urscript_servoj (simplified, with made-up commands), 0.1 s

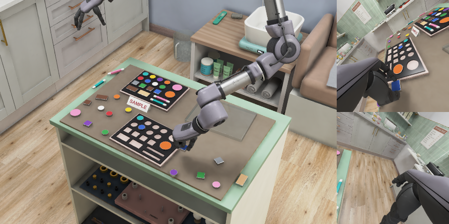R joints 10 9 89 9 -62 0, 544 -327 210, 0 0 -100, 100 0 0, 96, tips 15 -12 123, 26 105 124, 5 106 125, -16 106 122, -40 102 103. L joints -16 31 85 62 -42 -53, 335 412 69, 0 0 -100, -85 53 0, 12, tips 14 -29 124, 22 -67 125, 5 -43 68, -11 -40 59, -27 -38 54. Torso joints 693. Base. Camera 725 1492 1222, -22 -73 -65, -96 29 0
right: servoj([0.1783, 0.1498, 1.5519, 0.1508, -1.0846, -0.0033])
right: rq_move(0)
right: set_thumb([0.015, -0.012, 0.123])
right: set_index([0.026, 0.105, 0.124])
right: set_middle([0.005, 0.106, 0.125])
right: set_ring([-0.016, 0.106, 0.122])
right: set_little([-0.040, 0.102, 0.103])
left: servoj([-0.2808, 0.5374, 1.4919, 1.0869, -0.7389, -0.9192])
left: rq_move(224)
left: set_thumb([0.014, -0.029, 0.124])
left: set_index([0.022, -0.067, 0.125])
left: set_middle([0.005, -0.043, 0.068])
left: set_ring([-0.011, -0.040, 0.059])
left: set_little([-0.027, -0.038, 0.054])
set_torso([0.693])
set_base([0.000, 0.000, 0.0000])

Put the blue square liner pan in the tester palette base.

right: servoj([0.1794, 0.1497, 1.5512, 0.1510, -1.0847, -0.0034])
left: servoj([-0.1781, 0.4343, 1.4860, 0.9503, -0.8376, -0.8976])
left: rq_move(255)
left: set_thumb([0.015, -0.035, 0.123])
left: set_index([0.021, -0.060, 0.123])
left: set_middle([0.005, -0.043, 0.066])
left: set_ring([-0.011, -0.041, 0.058])
set_base([0.000, 0.000, 0.0003])
